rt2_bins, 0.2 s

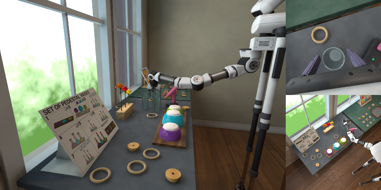R 922 17 857, 7 -42 -90, -99 -17 0, 85. Base. Camera 362 1377 1255, 44 -86 -26, -89 -45 0

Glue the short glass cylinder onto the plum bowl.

0 128 128 128 128 128 128 151 128 128 128
